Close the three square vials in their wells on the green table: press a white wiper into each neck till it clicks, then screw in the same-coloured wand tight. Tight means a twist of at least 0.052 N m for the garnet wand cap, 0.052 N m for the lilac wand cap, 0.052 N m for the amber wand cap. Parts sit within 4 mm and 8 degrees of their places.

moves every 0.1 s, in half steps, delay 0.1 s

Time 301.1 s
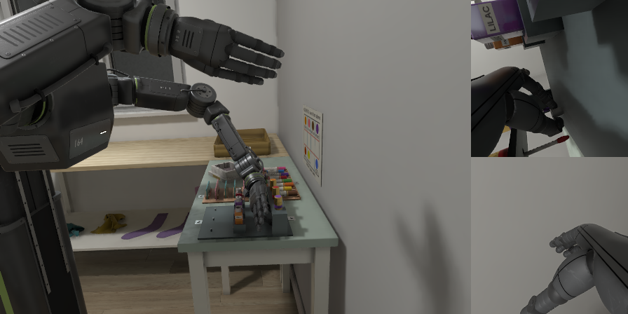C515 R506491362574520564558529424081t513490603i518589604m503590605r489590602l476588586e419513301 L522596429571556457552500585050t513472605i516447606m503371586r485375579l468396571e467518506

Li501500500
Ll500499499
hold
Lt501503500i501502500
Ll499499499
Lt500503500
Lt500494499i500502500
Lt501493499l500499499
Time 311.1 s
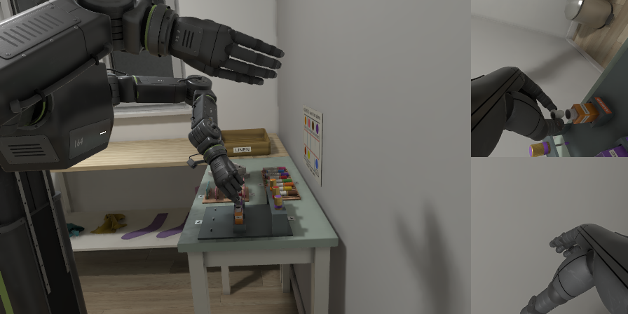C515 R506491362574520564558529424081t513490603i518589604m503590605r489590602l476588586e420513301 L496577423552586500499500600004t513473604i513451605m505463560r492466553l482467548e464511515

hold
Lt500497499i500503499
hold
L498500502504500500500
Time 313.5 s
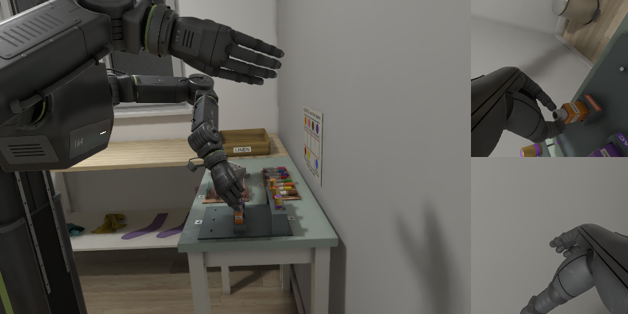C515 R506491362574520564558529424081t513490603i518589604m503590605r489590602l476588586e420513301 L496581423551585509499491600009t513477604i513447606m505463560r492466553l482467548e466510510

hold
L500496502500500508500m500500501r500500501
L500488502497498522500l500500501
Re502504500 L502482500494498536500e509436480
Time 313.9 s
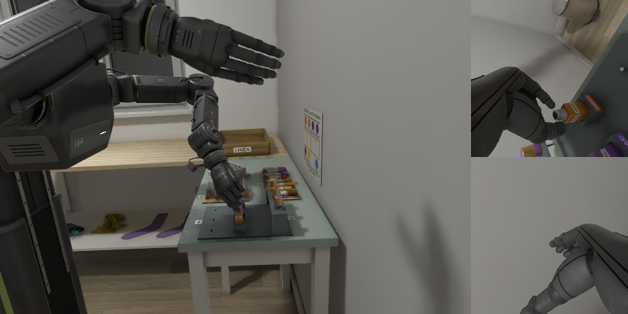C515 R506491362574520564558529424081t513490603i518589604m503590605r489590602l476588586e420513301 L496581423551586509499491600012t513478604i513443606m505463562r492466555l482467549e467510510

L502480494491498546500
L505484490491498548500l501501500e512428463
L507486484491496548500e510466470
L507492482491496548500e507514484
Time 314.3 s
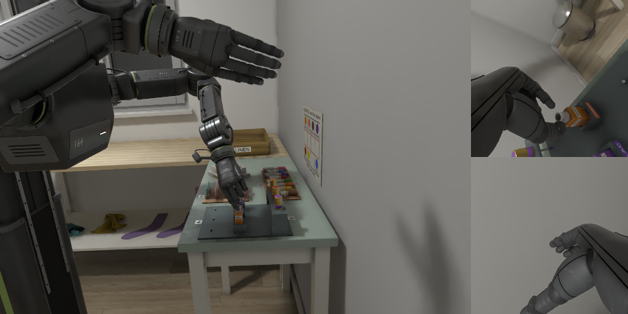C515 R506491362574520564558529424081t513490603i518589604m503590605r489590602l476588586e420513301 L496579423534594506500493600012t513478604i513443606m505463562r492466556l482467550e468499506

L505498482489496549500e506550492
L501504488490498543500e504558494
L498510494e500546500
L496514498
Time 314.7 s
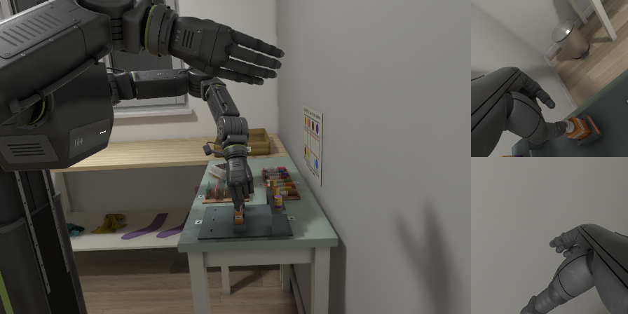C515 R506491362574520564558529424081t513490603i518589604m503590605r489590602l476588586e419513301 L496579420506600502499498600012t513478604i513443606m505463562r492466556l482468550e469503504

L496520500
L496526500t500499500
L498530502
L498534502
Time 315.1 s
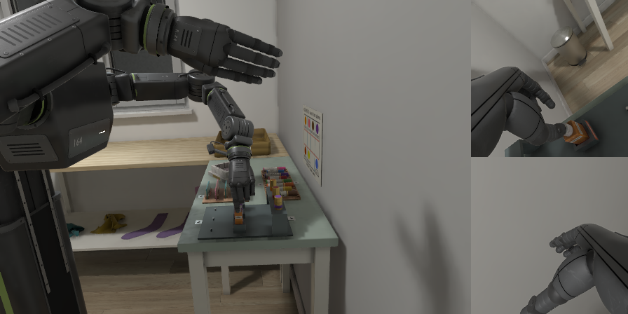C515 R505491362574520564558528424081t513490603i518589604m503590605r489590602l476588586e419513301 L496579419501600500499500600014t512480604i513443606m505463562r492466556l482468550e469506504

L498536502t501498501
L496538502498500502500t501497501
hold
hold
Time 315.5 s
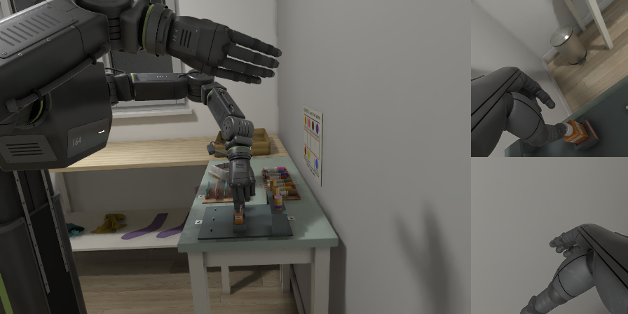C515 R505491362574520564558528424081t513490603i518589604m503590605r489590602l476588586e420513301 L496579419501600501498499600014t512480604i513443606m505463562r492466556l482468550e469506503

Lt501496501
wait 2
L496518502498500502500t501502501i499495499
L498496502500498502500t502502501
L502460500508492502500t502504502e500456496
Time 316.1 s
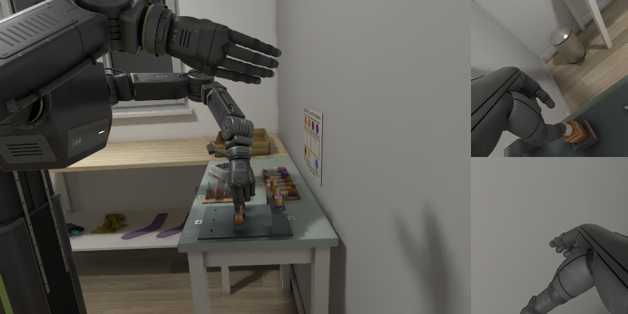C515 R505491362574520564558528424081t513490603i518589604m503590605r489590602l476588586e420513301 L496579419500600503498497600015t512479604i513441605m505463562r492466556l482468550e470506503

L510428501516486505500t502504501i500498500e503430482
L542420504524480503500
L576440510530478504500t499501499
L609468512532478504500
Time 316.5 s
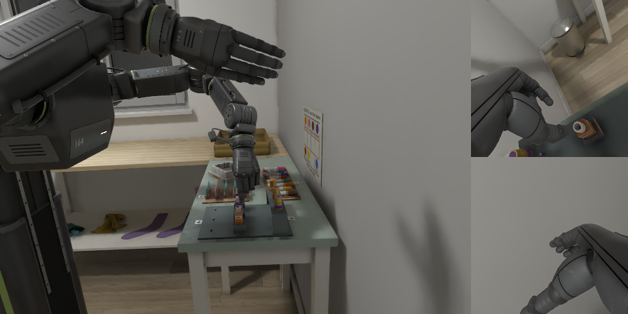C515 R506491362574520564558529424081t513490603i518589604m503590605r489590602l476588586e420513301 L500571420497599512491488599020t514483605i513438605m505463562r492466556l482468550e470498500

L623490513534478504500
L609520512530480502500e518526401
L582544509526484501500
L548558507518490499500
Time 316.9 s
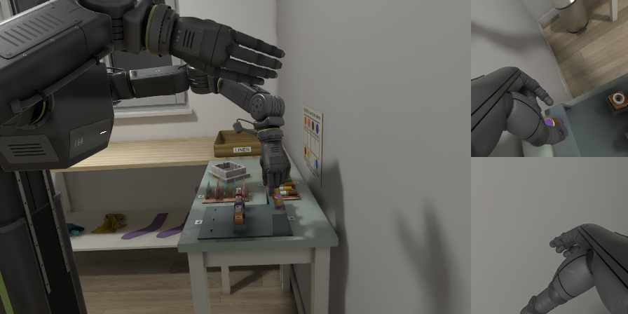C515 R506491362574520564558529424081t513490603i518589604m503590605r489590602l476588586e420513301 L518570422492596528480471594020t513484605i513438605m505463562r492466556l482468550e473498488

L524558505
L508542504
hold
hold
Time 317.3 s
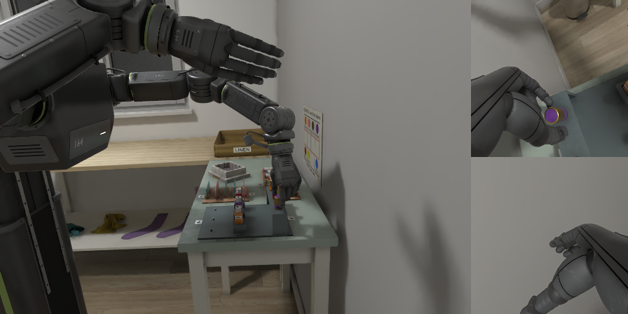C515 R506491362574520564558529424081t513490603i518589604m503590605r489590602l476588586e420513301 L523578422491594533477466591020t513484605i513438605m505463562r492466556l482468550e474504479

hold
hold
Lt500496500i500502500
L498500502t500494500i500504500
hold
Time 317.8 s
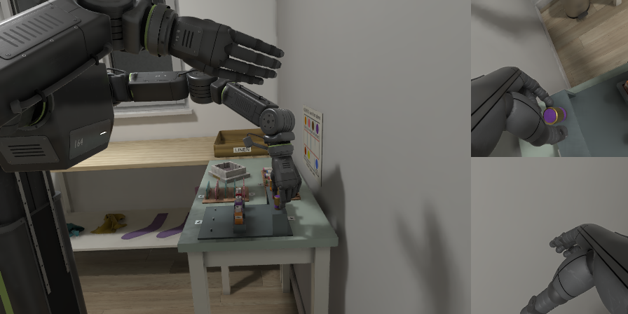C515 R506491362574520564558529424081t513490603i518589604m503590605r489590602l476588586e420513301 L523578422492594533477466591019t513482605i513439605m505463562r492466556l482468550e474505479

Lt500495500i500504500
Lt500495500i500504500
Li500504500
Lt500495500i500504500
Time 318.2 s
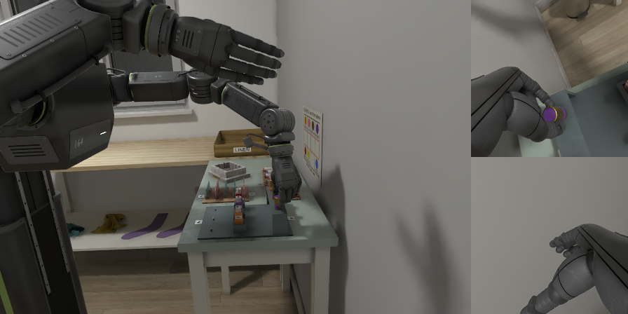C515 R506491362574520564558529424081t513490603i518589604m503590605r489590602l476588586e420513301 L523578422492594533477466591010t513476605i513443605m505463562r492466556l482468550e474505479

Lt500497499i500502499
Lt501493497i501507498m500500498r500500498l500499498
Lt501493497m500500497l500500498
Lt500492498i501508498r500500497
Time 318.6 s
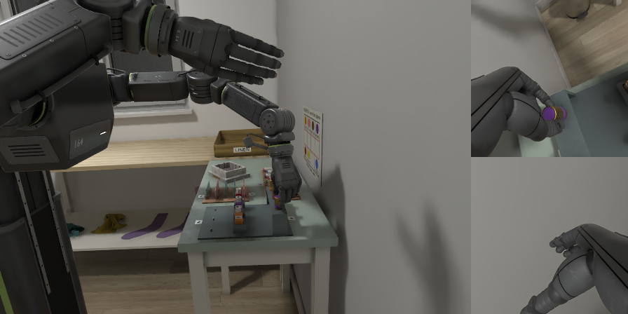C515 R506491362574520564558529424081t513490603i518589604m503590605r489590602l476588586e420513301 L523578422492594533477466591008t513474604i513444605m505463561r492467555l482467549e474505479

Lt500493499m500500497l500500498
Lm500500497r500500498
Lr500500498l501499498
hold
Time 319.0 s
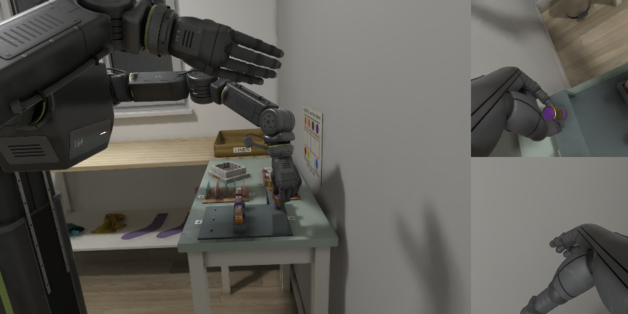C515 R506491362574520564558529424081t513490603i518589604m503590605r489590602l476588586e420513301 L523578422492594533477466591008t513474604i513444605m505463558r492467552l482467547e474505479

Lm500500498r500500498l500499498
hold
L498490502
L498474502m500500498r500499499l500499499
L498446502500484498500
L498418502500456498500e495432514
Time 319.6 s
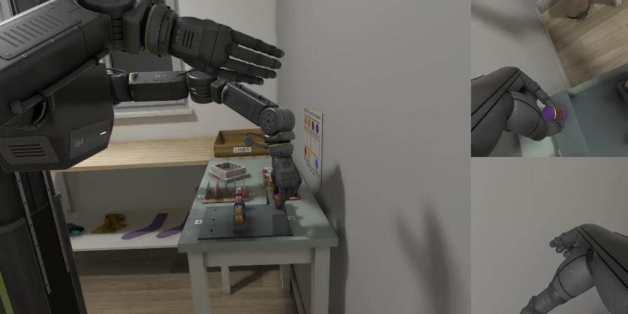C515 R506491362574520564558529424081t513490603i518589604m503590605r489590602l476588586e420513301 L523577422492594533477466591008t513474604i513444605m506463555r492466550l482466545e474504479

L487404511500422496500e490412534
L466408526500392496500r500499499e483406557
L439430545498370494500e474400569
L416458561498360494500e466400566
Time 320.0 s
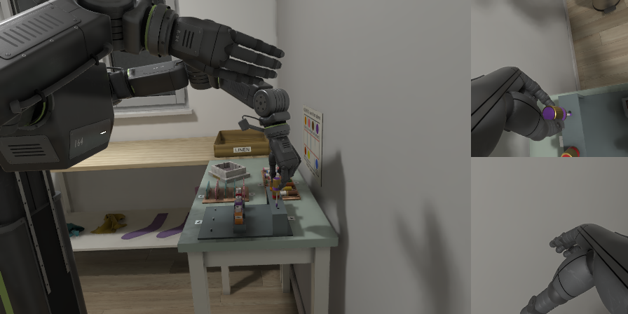C515 R506491362574520564558529424081t513490603i518589604m503590605r489590602l476588586e419513301 L521564423483594529448466578008t513474605i513444605m506463554r492466549l482465544e472492484

L402480569496356492500e464418562
L396494572494360492500
L406500565494376494500e473460547
L423500554496400494500e484486539
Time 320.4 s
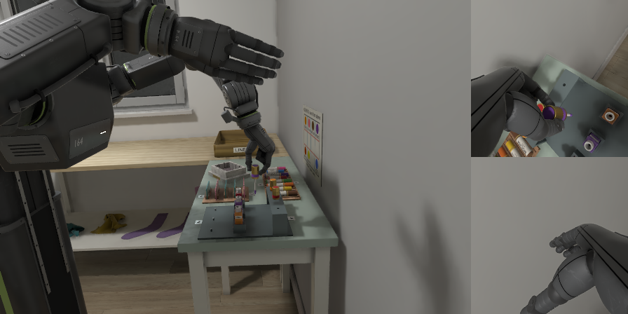C515 R506491362574520564558529424081t513490603i518589604m503590605r489590602l476588586e419513301 L507559432471595509407469521008t513474605i513444605m506463554r492465548l482465544e467478495

L448500537498430496500
L471500522500460498500
hold
hold
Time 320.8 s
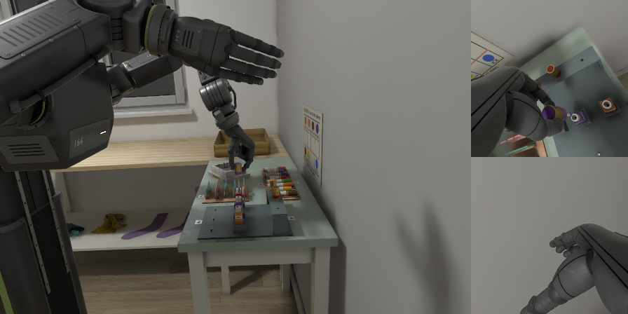C515 R506491362574520564558529424081t513490603i518589604m503590605r489590602l476588586e419513301 L497560439473596494406472479008t513474605i513444605m506463554r492465548l482465544e465475500

hold
hold
L496504502500494500500
L496508504498488498500
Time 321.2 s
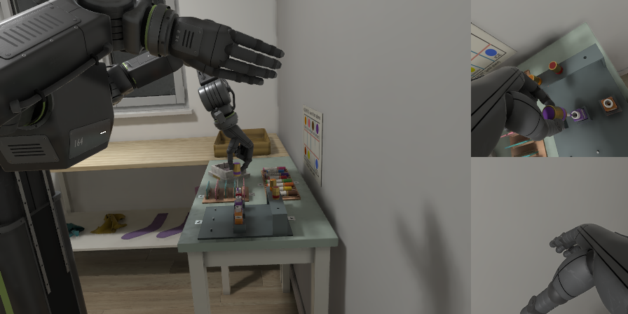C515 R506491362574520564558529424081t513490603i518589604m503590605r489590602l476588586e419513301 L497560439473596493407472476008t513474605i513444605m506463554r492465548l482465544e465475500

L496516504500472496500
L496522504500456496500
L496528504500434498500
L496534504500416498500e518520457
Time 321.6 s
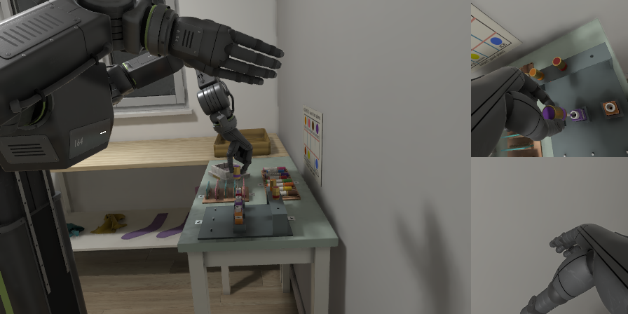C515 R506491362574520564558529424081t513490603i518589604m503590605r489590602l476588586e419513301 L496562439475596489412473461008t513474605i513444605m506463554r492465548l482465544e465476499

L498538504500400498500e521526451
L496544504500390498500e519520439
L494546504500384498500e518520435
L494546504502382500500e515524441
